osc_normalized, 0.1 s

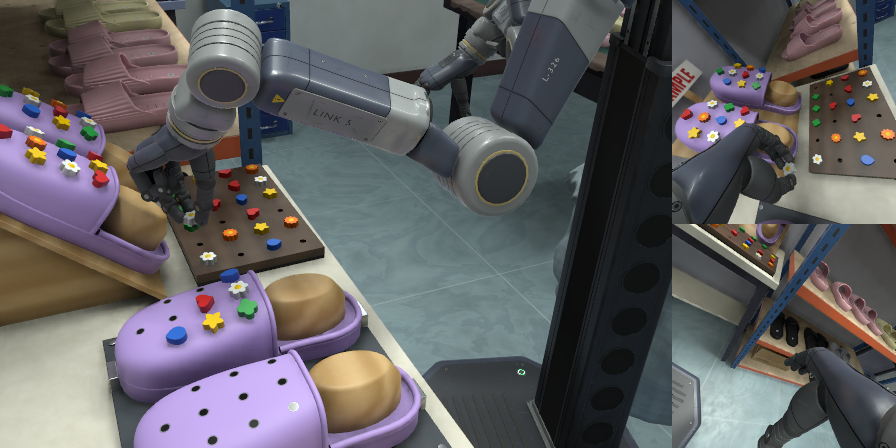R 139 -287 12, 0 0 -100, 100 0 0, 96, tips 15 -12 123, 21 106 124, 4 106 125, -13 107 122, -28 104 102. L 555 215 119, -8 -3 -100, -75 66 4, 13, tips 15 -33 124, 23 -61 126, 6 -60 126, -10 -42 56, -22 -42 51. Base. Camera 456 934 523, -8 -86 -51, -100 9 1

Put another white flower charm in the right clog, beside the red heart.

[0.000, 0.000, 0.000, 0.000, 0.000, 0.000, -1.00, 0.000, 0.000, 0.000, 0.000, 0.000, 0.000, 0.000, 0.000, 0.000, 0.000, 0.000, 0.000, 0.000, 0.000, 0.000, 0.021, 0.140, 0.020, 0.003, 0.007, 0.007, 1.00, 0.000, 0.000, 0.000, 0.000, 0.000, 0.000, 0.000, 0.000, 0.000, 0.000, 0.000, 0.000, 0.000, 0.000, 0.000, 0.000, 0.000, 0.000]
